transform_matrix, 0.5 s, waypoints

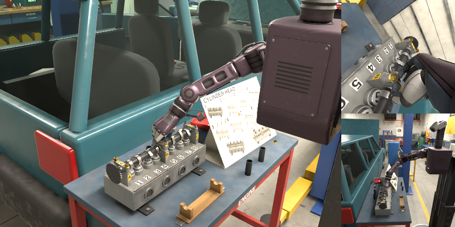R 523 -90 970, 31 0 -95, 1 100 0, 6, tips 15 26 91, 15 53 92, 6 36 62, -9 34 56, -18 33 50. Base. Camera -155 694 1559, 58 -71 -41, -77 -64 2
matrix: -0.951 0.011 0.308 0.523 0.011 1.000 -0.002 -0.090 -0.308 0.002 -0.951 0.970; gripper: 0.006; thumb: 0.015 0.026 0.091; index: 0.015 0.053 0.092; middle: 0.006 0.036 0.062; ring: -0.009 0.034 0.056; little: -0.018 0.033 0.050
base: 0.000 0.000 0.000

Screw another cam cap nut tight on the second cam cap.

matrix: -0.950 0.011 0.311 0.513 0.011 1.000 -0.002 -0.090 -0.311 0.002 -0.950 0.971; thumb: 0.015 0.026 0.090; ring: -0.009 0.034 0.055
